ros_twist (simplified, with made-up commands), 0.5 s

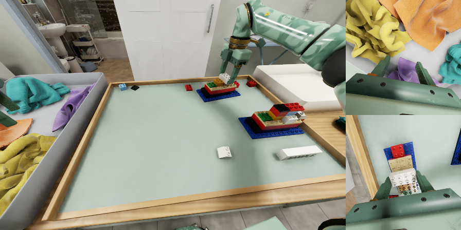R 627 -373 97, -1 0 -100, -100 -2 1, 62. L 560 377 115, 0 0 -100, 91 41 0, 69. Base. Head -14 46. Camera 219 -20 352, 67 -17 -72, -25 -97 0

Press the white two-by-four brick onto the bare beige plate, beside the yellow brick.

right_twist: {linear: {x: 0.000, y: 0.004, z: -0.025}, angular: {x: 0.00, y: 0.00, z: 0.00}}
right_gripper: {position: 0.053}
left_twist: {linear: {x: 0.000, y: 0.000, z: 0.000}, angular: {x: 0.00, y: 0.00, z: 0.00}}
left_gripper: {position: 0.069}
cmd_vel: {linear: {x: 0.000, y: 0.000}, angular: {z: 0.000}}
head: {pan: 0.00, tilt: 0.00}
